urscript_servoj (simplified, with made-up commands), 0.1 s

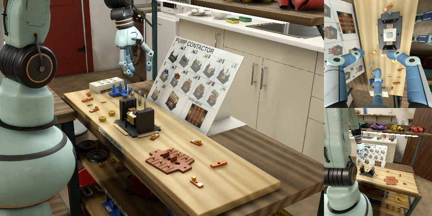R joints -19 -2 129 -18 39 -114, 349 77 215, 17 -11 -98, -81 54 -20, 57, tips 0 -44 147, 29 16 147, -28 16 147. Torso joints 283. Base. Camera -238 -1069 589, 48 79 -37, 86 -52 0
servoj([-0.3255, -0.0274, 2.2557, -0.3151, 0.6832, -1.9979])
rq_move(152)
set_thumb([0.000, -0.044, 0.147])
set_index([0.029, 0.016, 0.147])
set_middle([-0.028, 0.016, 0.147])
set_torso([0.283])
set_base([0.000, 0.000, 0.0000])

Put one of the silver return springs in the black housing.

servoj([-0.3613, 0.0175, 2.2093, -0.3006, 0.6759, -1.9530])
rq_move(191)
set_thumb([0.000, -0.032, 0.147])
set_index([0.018, 0.010, 0.147])
set_middle([-0.017, 0.010, 0.147])
